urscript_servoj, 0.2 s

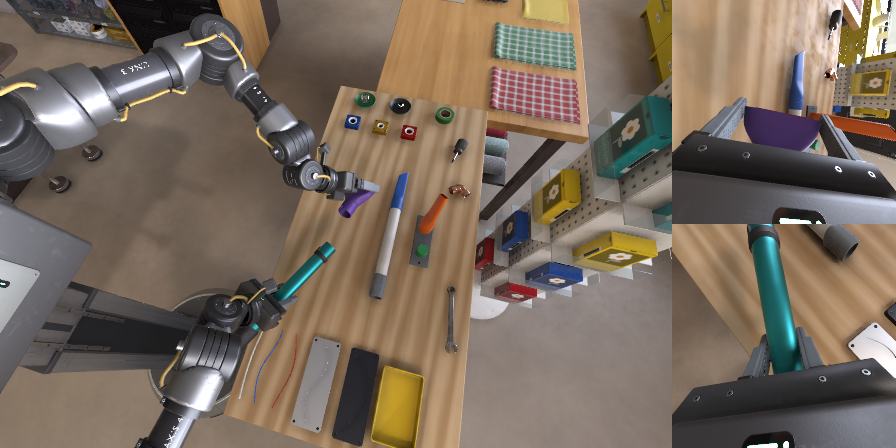R joints 60 -9 -93 83 -45 -44 -88, 446 217 938, 33 50 -80, 88 -48 7, 34. L joints 63 67 -96 99 -27 -52 8, 556 549 953, 60 39 -70, 79 -15 59, 99. Torso joints 877. Camera 624 105 1697, -13 39 -91, 97 26 -2
servoj([1.0482, -0.1540, -1.6196, 1.4404, -0.7854, -0.7702, -1.5346]) # right
rq_move(175) # right
servoj([1.0967, 1.1750, -1.6734, 1.7321, -0.4763, -0.9077, 0.1444]) # left
rq_move(26) # left
set_torso([0.877])

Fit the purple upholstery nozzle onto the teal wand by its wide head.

servoj([1.0485, -0.1541, -1.6190, 1.4411, -0.7871, -0.7708, -1.5335]) # right
rq_move(255) # right
servoj([1.0487, 1.1687, -1.7549, 1.7502, -0.0481, -0.9141, -0.1111]) # left
rq_move(49) # left
